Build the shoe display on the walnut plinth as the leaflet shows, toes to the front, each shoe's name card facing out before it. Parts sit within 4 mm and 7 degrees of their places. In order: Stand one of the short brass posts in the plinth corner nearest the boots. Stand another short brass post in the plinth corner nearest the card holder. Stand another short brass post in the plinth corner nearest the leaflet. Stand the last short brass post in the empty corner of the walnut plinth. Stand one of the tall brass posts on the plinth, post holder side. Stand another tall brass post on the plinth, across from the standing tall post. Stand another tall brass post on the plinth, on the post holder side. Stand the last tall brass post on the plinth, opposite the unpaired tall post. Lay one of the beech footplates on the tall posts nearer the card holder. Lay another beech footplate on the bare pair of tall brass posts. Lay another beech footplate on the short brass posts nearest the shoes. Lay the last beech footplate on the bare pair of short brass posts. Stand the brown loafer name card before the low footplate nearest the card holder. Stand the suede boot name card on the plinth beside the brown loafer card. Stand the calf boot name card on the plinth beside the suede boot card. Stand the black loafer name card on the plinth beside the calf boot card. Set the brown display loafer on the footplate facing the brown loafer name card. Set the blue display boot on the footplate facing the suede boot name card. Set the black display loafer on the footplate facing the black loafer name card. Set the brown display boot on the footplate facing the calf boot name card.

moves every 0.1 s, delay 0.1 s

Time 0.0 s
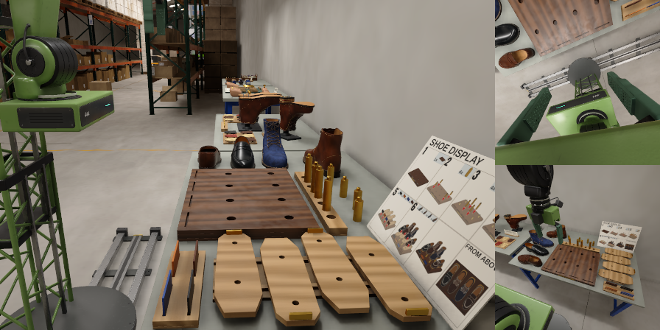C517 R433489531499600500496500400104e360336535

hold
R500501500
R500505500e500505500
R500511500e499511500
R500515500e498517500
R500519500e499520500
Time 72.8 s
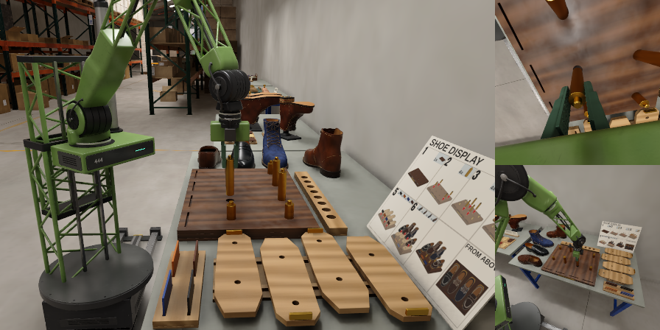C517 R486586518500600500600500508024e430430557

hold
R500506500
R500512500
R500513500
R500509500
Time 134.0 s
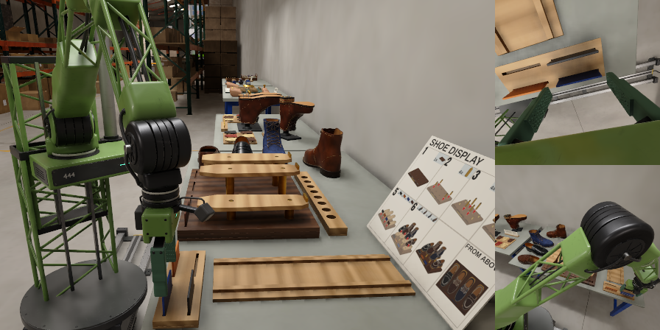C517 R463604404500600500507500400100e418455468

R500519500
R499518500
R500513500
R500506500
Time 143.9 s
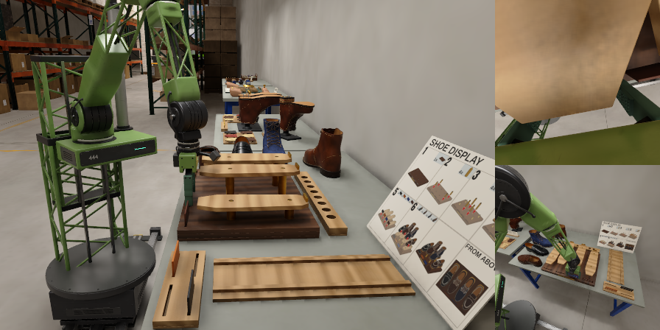C517 R456607515500600500508500400100e422439550

R500490500
R499482500
R500475500
R500476495
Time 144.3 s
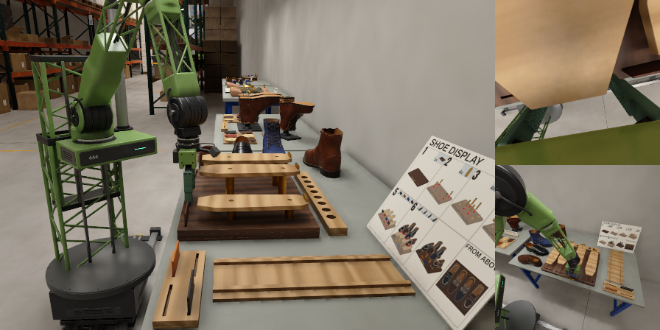C517 R456602515500600500508500400100e418434553

R501485487
R501495475
R502500462
R503500451
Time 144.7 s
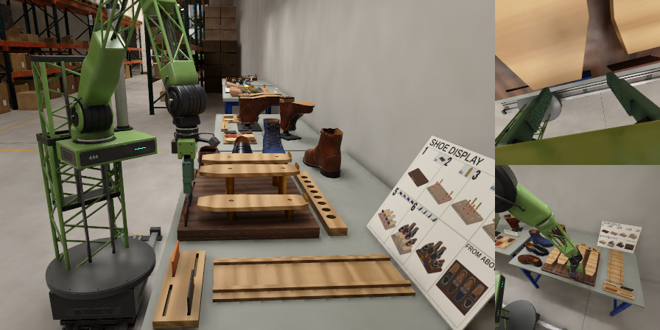C517 R457596505500600500508500400100e415435550

R503500446
R503500445499501500500
R503501444
R503501444
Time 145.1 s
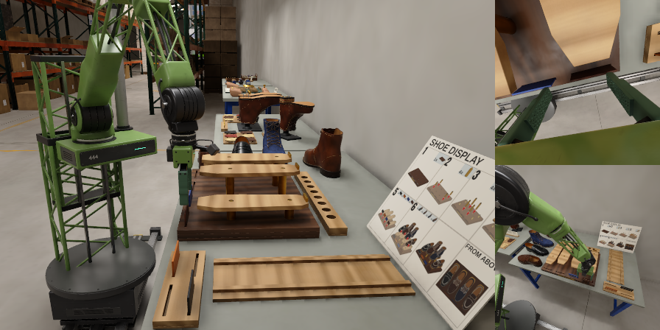C517 R458596485500600500507500400100e414442538

R503501444
R502500444
R503500444500501500500
R503500445
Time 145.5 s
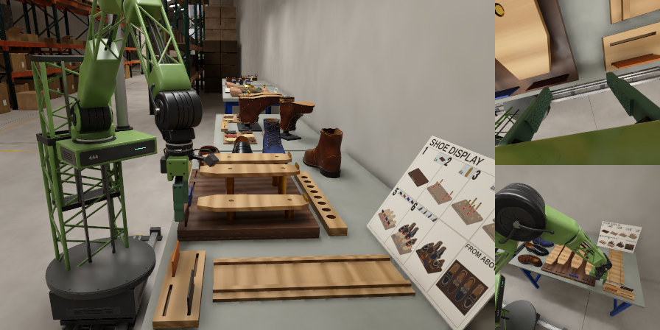C517 R459596461500600500507500400100e412453526

R503501446
R502502452
R502505463
R501509476
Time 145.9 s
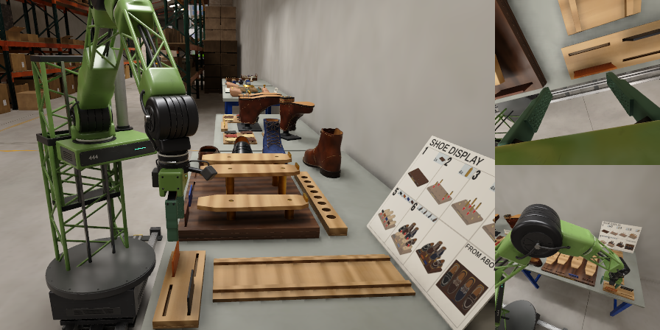C517 R461597439499600501506501400100e412464515

R501512488
R501511497
R501505500
hold
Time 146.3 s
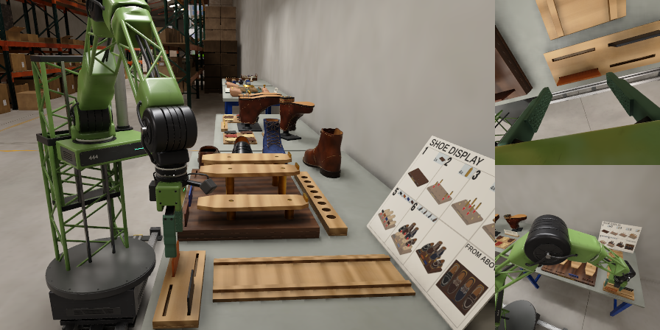C517 R461601434499600501506501400100e413468512

R500500500
hold
R500503500
R500509499
R500516498
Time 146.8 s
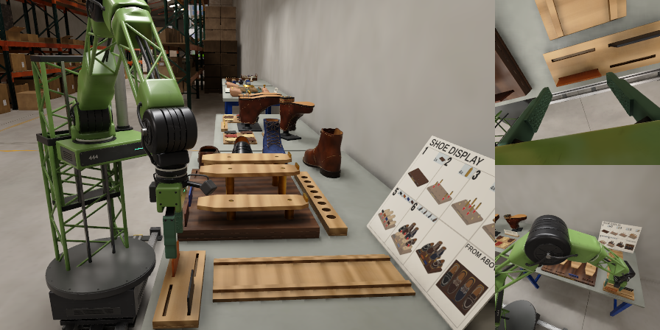C517 R461602434500600500506500400100e413469512

R499520499
R500519500
R500515500
R500510500
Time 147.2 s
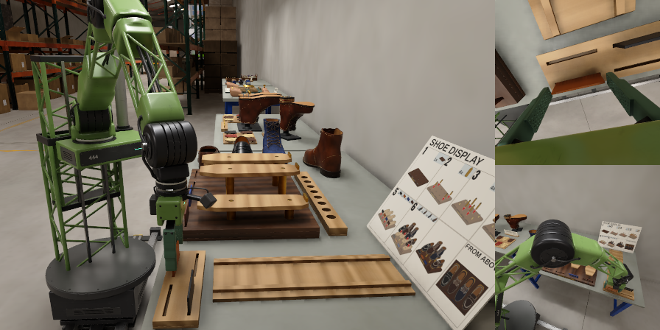C517 R461610434500600500506500400100e414473509

hold
hold
hold
R500500500500500500485
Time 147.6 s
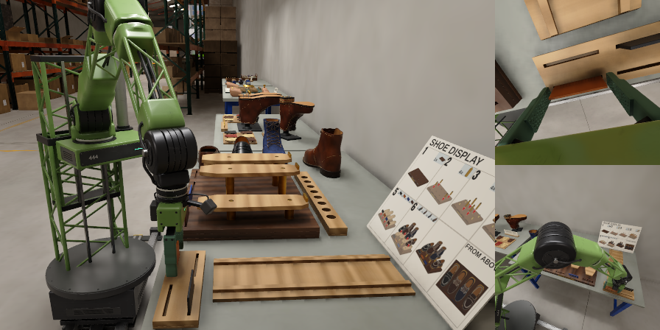C517 R461612434500600500506500400100e415474509

hold
hold
hold
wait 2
R500493500
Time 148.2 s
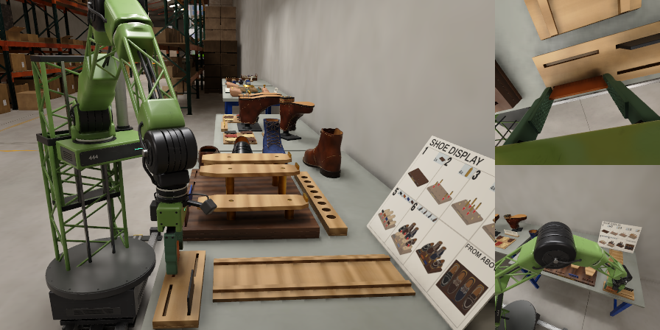C517 R461612434500600500506500400089e415474509

R500485501
R500471504
R500461509
R499459521
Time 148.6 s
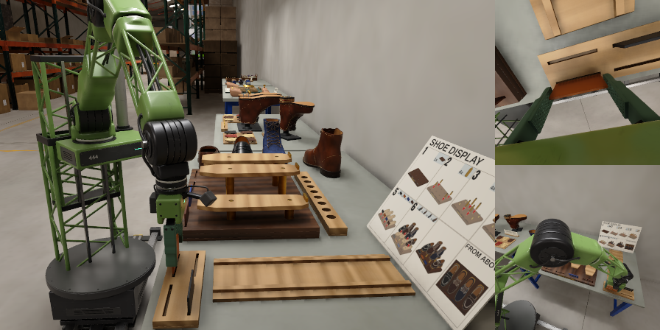C517 R461603435500600500506500400089e413466513

R498467533501500500500
R497480545
R496491553502500500500
R497497556
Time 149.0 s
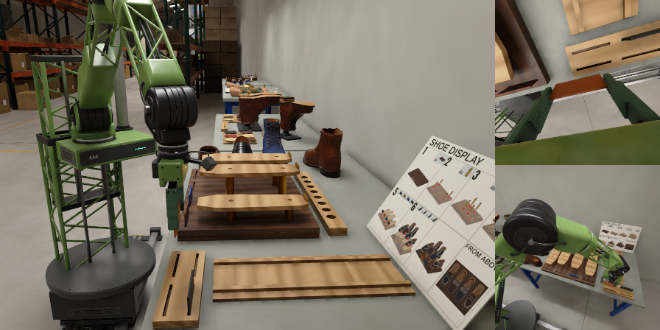C517 R460591451500600501506501400089e411452525

R497499556502500500500
R497500556502500501500
R497500557502499501500
R497500557502499500500
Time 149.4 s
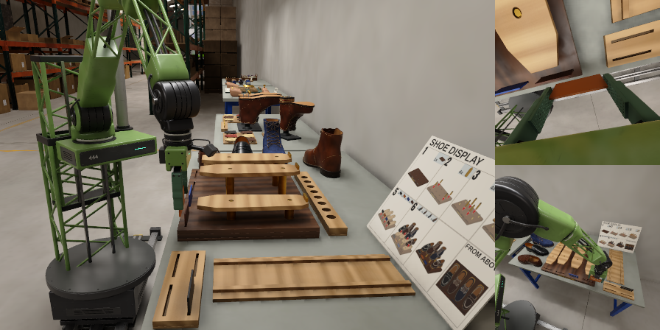C517 R458591475500600503506503400089e411441538

R497499556502500500500
R497500556502500500500
R497500557502500500500
R496500557502500501500
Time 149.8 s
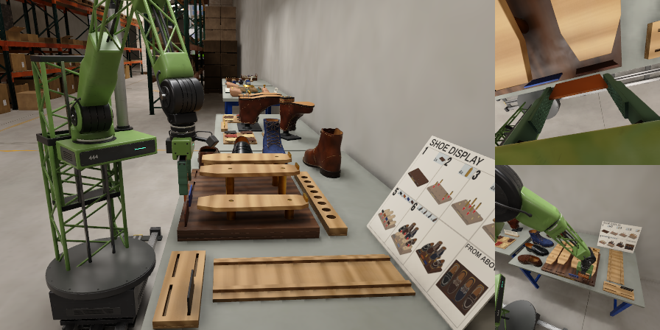C517 R457591499500600505507505400089e412433550

R497500556502500501500
R498500556502499500500
R497499556502499500500
R497501556502500500500
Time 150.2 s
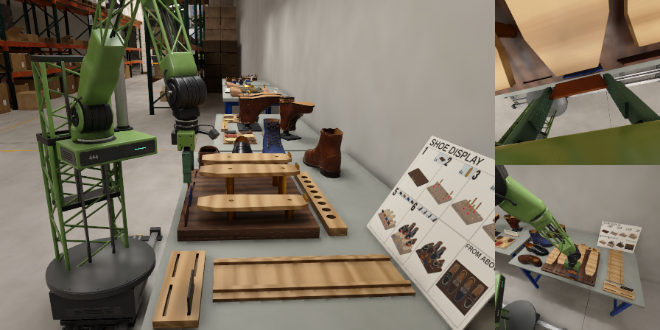C517 R455591524499600507508507401089e414427562

R497505553502500500500
R498515543
R499524532
R499524518
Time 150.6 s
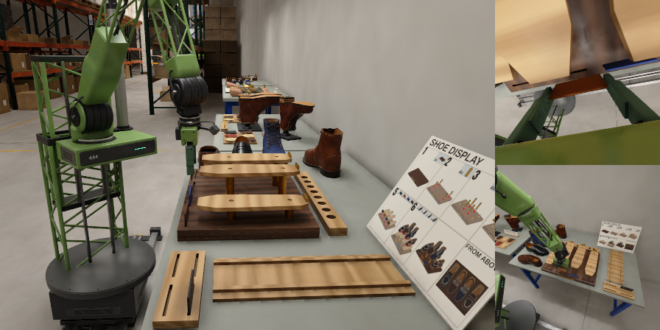C517 R454595544499600508508508401089e419427569

R499517508501500500500
R500509502
hold
hold
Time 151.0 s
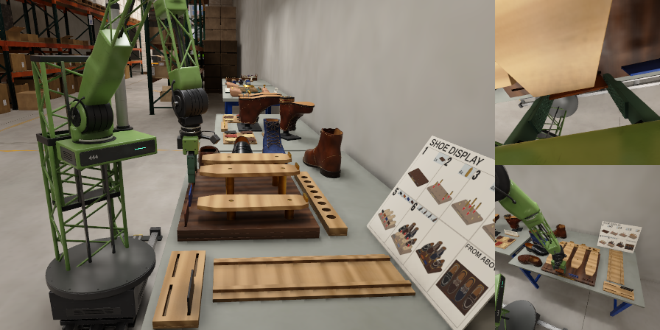C517 R454601548499600509508509401089e423430567

hold
R500502500
R499504500
R499505500
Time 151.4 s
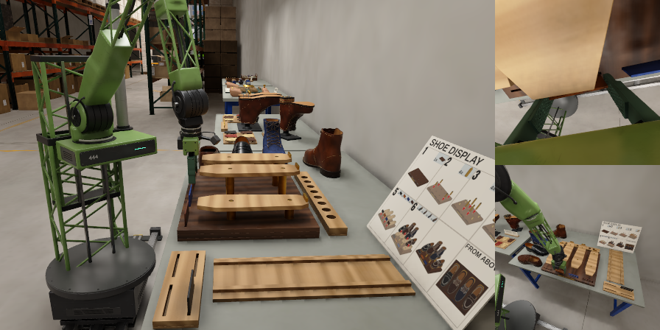C517 R454602548499600509508509401089e423430566

R500504500
R501503500
R502502501
R500502501
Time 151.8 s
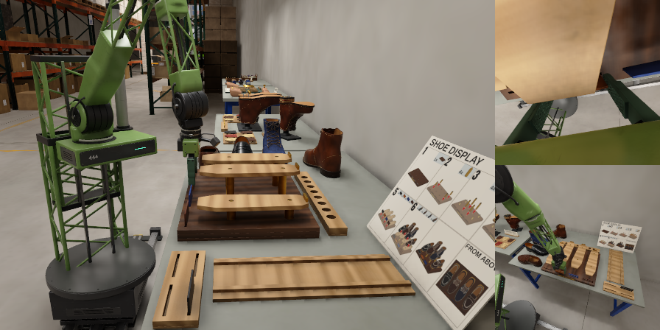C517 R454603548499600508508508401089e424431566

R498502500
R498501499
R500501500
hold
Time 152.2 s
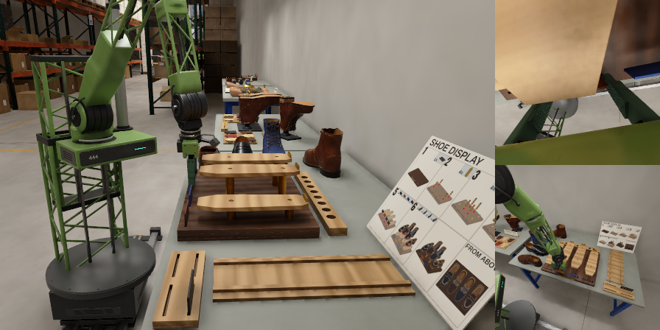C517 R454604548499600509508509401089e424432565

R500501500
hold
hold
R500500499499500500500
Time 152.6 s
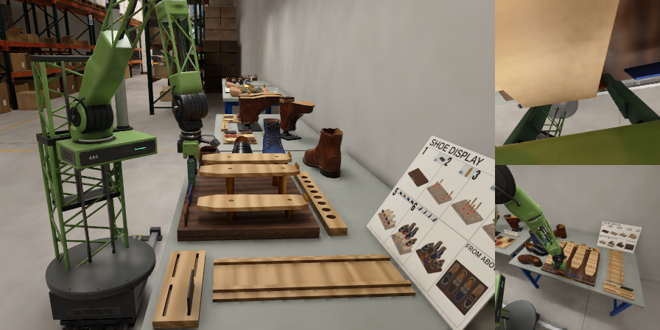C517 R454604548499600509508509401089e425432565

R500502498498500500500
R500504498496500500500
R500505500494500500500
R500505502495500500500
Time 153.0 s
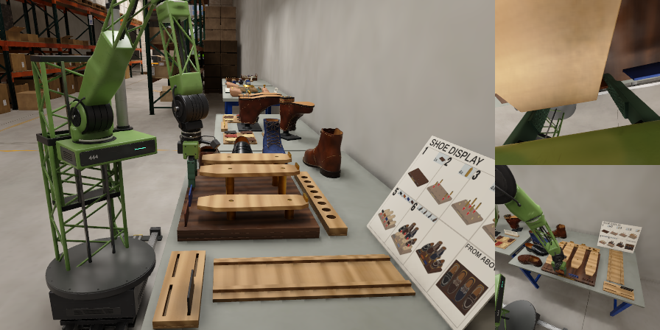C517 R454606547499600503508503400089e426432566

R500504502497500500500
R500503501498500500500
hold
R500501500
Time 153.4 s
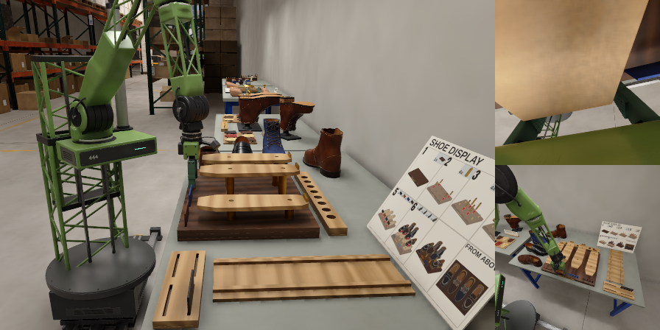C517 R454607548499600500508500400089e428433567

hold
hold
R500501500500500500511
hold
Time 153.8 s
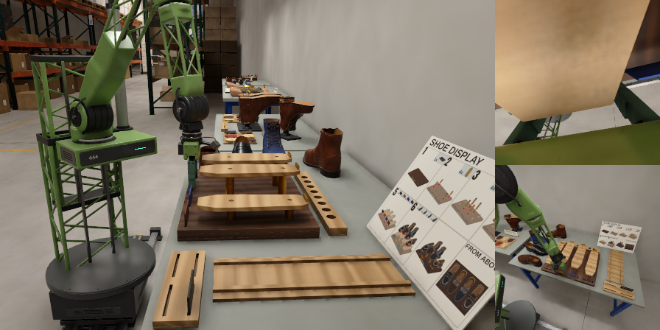C517 R454607548499600500508500400090e428433567

hold
hold
R500496500
R500490500
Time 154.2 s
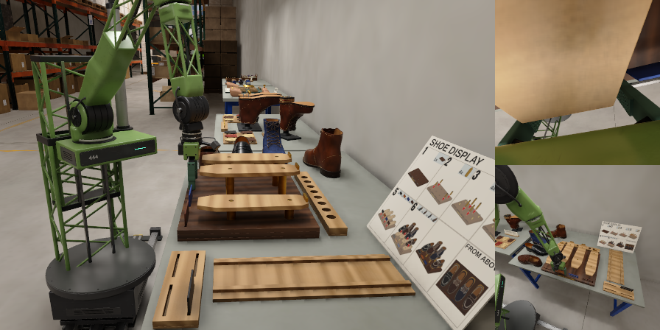C517 R454607548499600500508500400100e427433567

R500480499
R500468498
R501458493
R502454484
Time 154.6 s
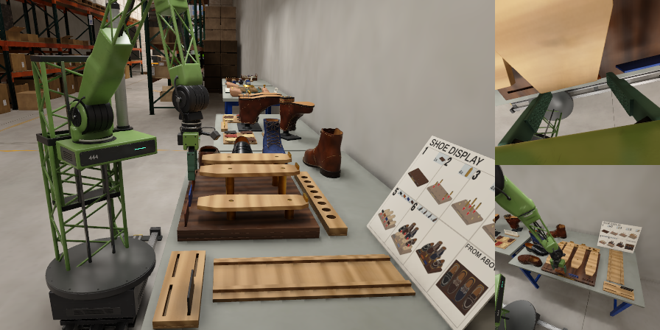C517 R454594547500600500508500400100e418424573

R504460471
R505470460
R506482453
R507492449
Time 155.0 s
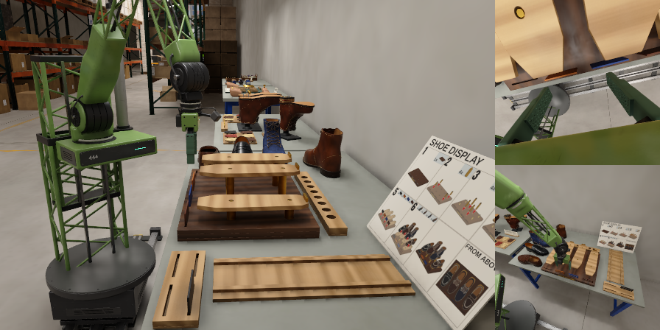C517 R456580531499600501508501400100e409420572

R507498447
R507501446
R507500447
R507501447
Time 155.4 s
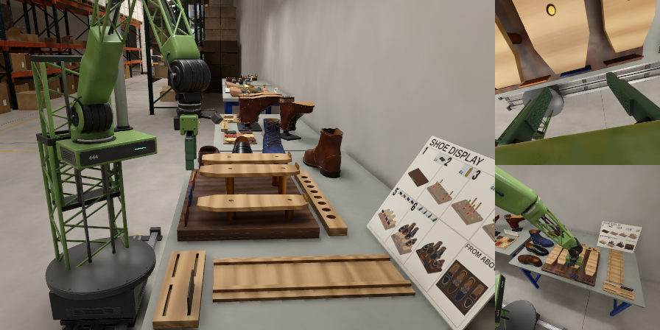C517 R459580508499600501508501400100e409426559

R507501447
R507501447
R507501447
R507500447
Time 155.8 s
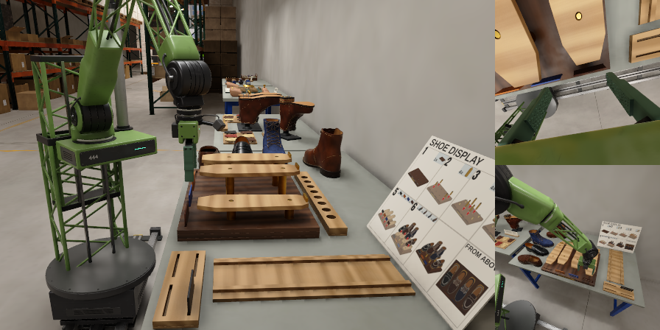C517 R462580485499600501508501400100e411434547

R507500447
R508500447499501499500
R507501447
R507501447
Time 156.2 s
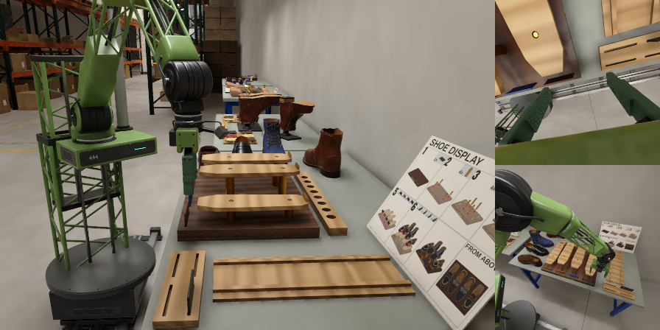C517 R465580462500600501507501400100e412444534

R507501447
R507501447
R507500447
R508501447
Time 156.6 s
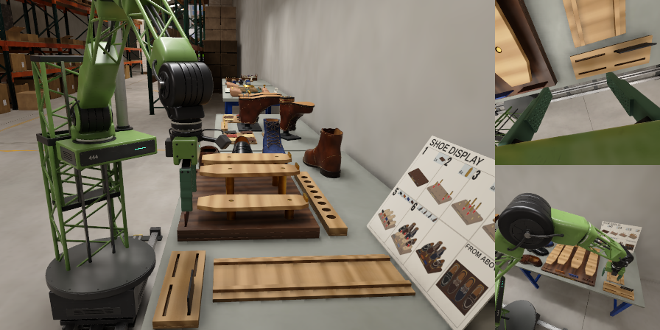C517 R469580439500600501507501400100e413457521

R507503447
R507506448
R506514451
R506525455
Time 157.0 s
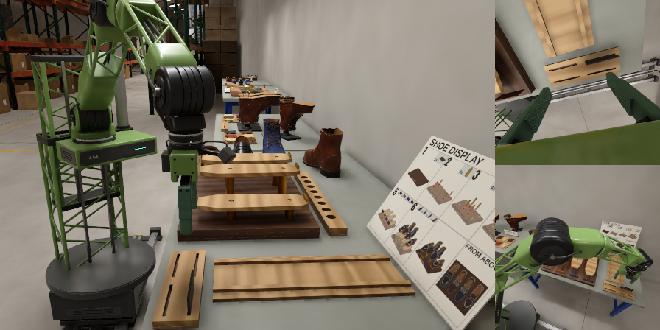C517 R472582417500600501507501400100e415476508

R506535464
R504540475
R502535486
R501525494
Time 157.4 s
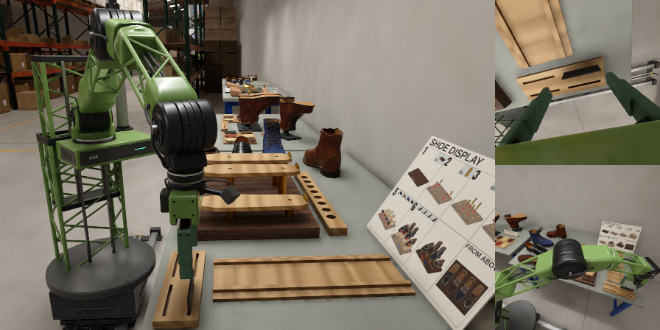C517 R474598405500600500507500400100e418494498

R500514499
hold
hold
hold
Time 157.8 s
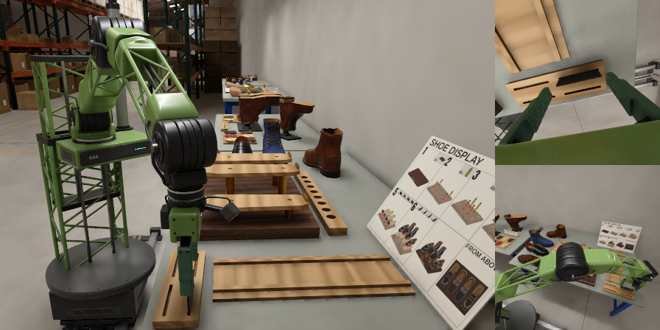C517 R474601405500600500507500400100e418496498

R500507499
R500514498500501500500
R500519499
R500518500
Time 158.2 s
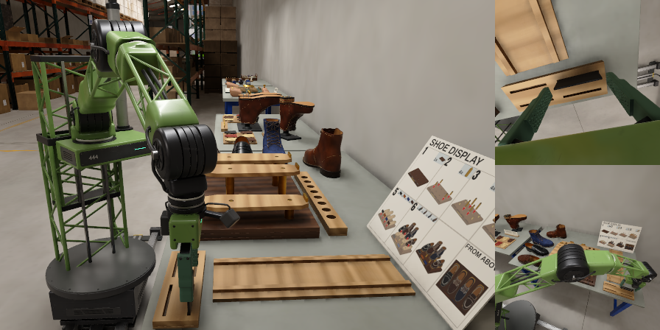C517 R473606404500600500506500400100e419499496

R500516500
R500513500
R500506500
hold
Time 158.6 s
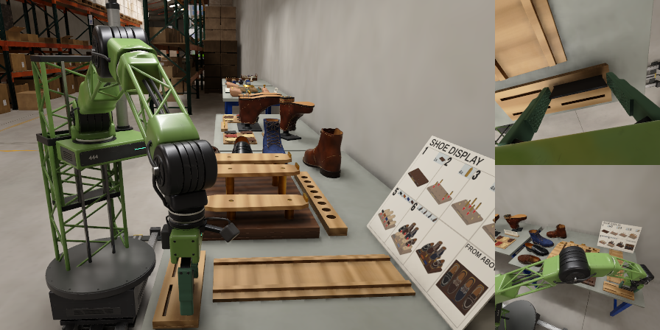C517 R474612404500600500506500400100e419502495

hold
R500500500500500500485
hold
hold
hold
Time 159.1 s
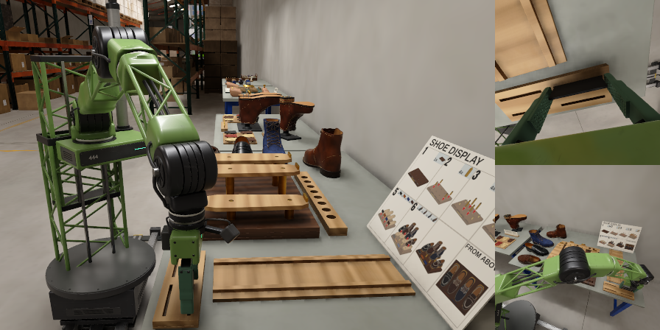C517 R474612404500600500506500400089e419502495

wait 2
R500494500
R500487501
R500474502
R499465505
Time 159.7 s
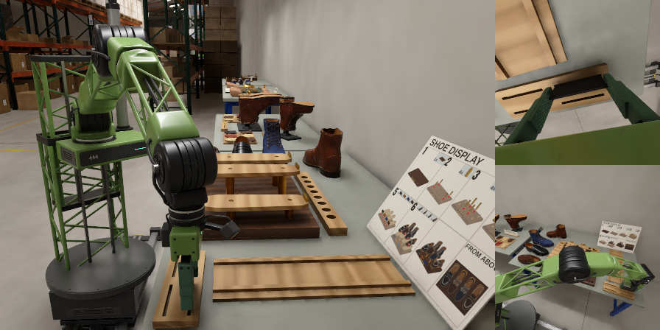C517 R474608405500600500506500400089e419498497

R498458513
R497456521
R496458529
R495462533
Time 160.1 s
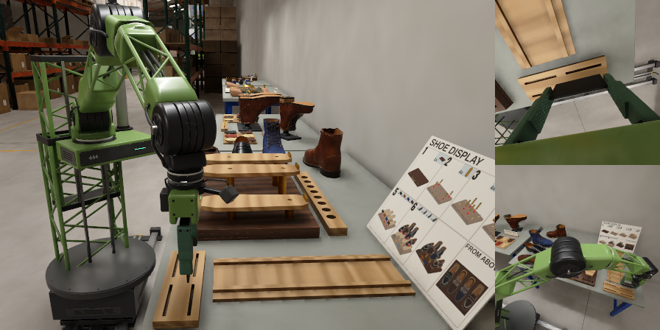C517 R473590411500600500506500400089e416481505

R495465537
R494468540
R494475544
R493483547501499501500
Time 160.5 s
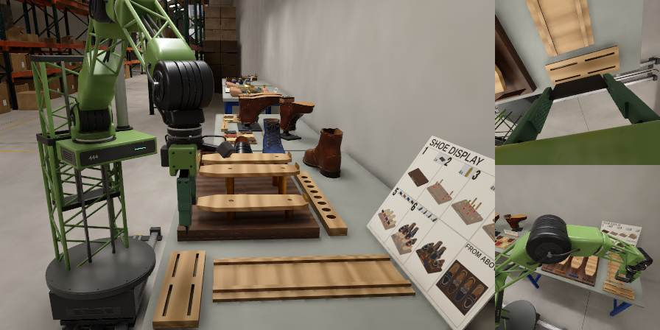C517 R470576428500600499506499400089e413461518

R493491549
R493497549
R493499546
R493500540
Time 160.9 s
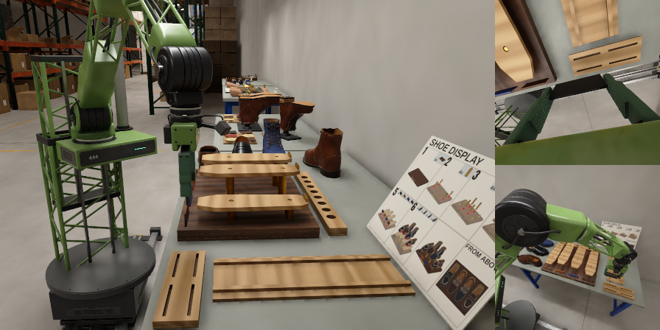C517 R467572449500600500507500400089e410447531

R496500529
R498500517
R499500507
hold
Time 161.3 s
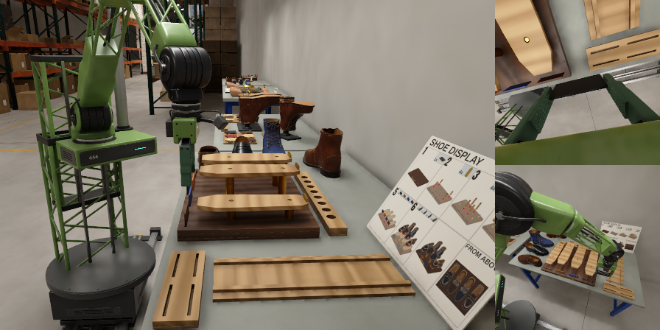C517 R465573460499600500507500400089e410442535

R500500500
hold
hold
B496504500
B487512500
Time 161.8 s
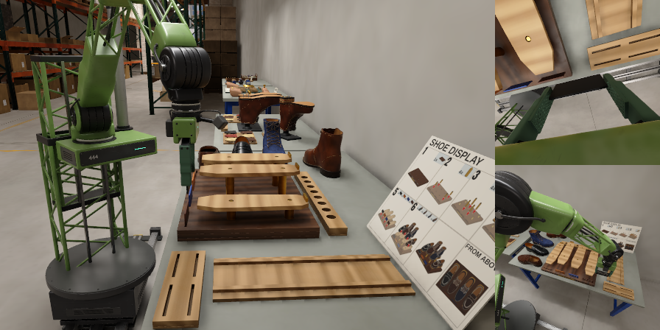C517 R465572460500600500507500400089e410442536

B476521500
B468529499
B461535499
B456539499
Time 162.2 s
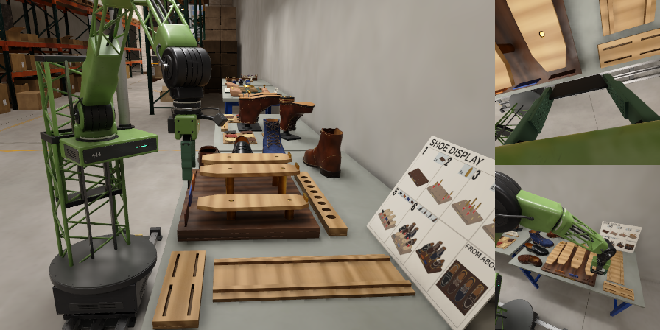C517 R464572474500600500507500400089e408442553

B453542499
B453543499
B454542499
B457538500
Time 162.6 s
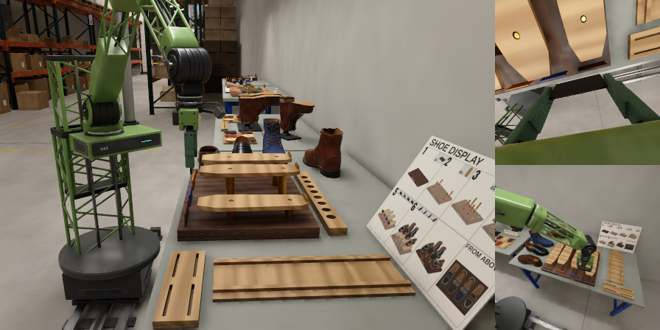C517 R461572501500600500506500400089e406442580

B463533500
B470526499
B478519499
B488511500
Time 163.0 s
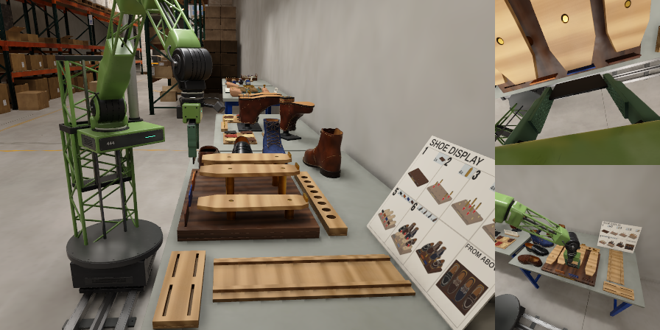C517 R459572521499600500506500400089e404442598

hold
hold
hold
hold
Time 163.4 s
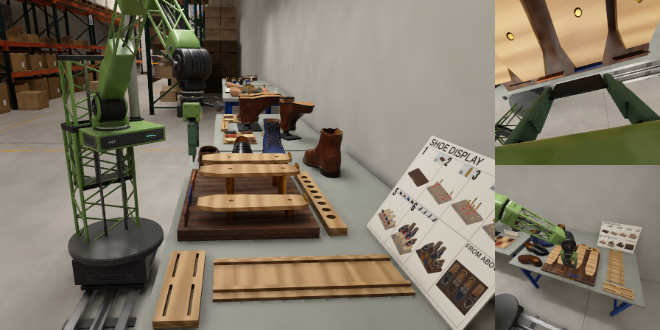C517 R459573523500600500506500400089e404442599

hold
hold
R499500506
R498500514
R497499526501500500500
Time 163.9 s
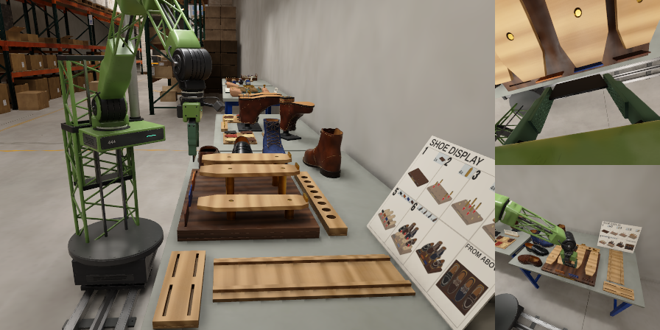C517 R459573525500600500506500400089e404441601

R495500537502500500500
R494500546503499500500
R494500551
R493505551503500500500
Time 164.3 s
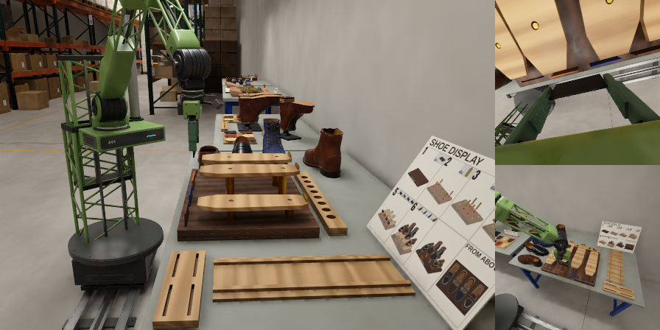C517 R456572542500600503507503400089e402433610

R493511551
R494520547503500501500
R494527544
R495534539502499500500
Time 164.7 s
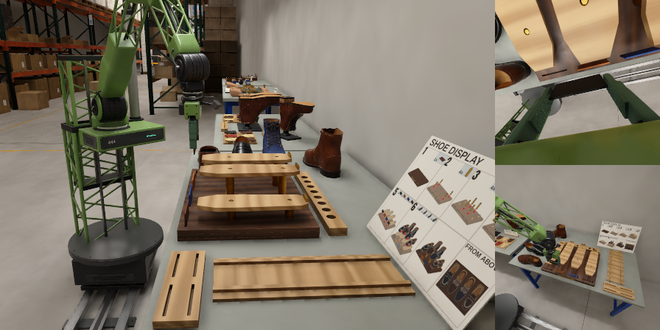C517 R454579563499600506507506400089e404429617

R495537536502500500500
R496538531502500500500
R497537525
R497528516501500500500
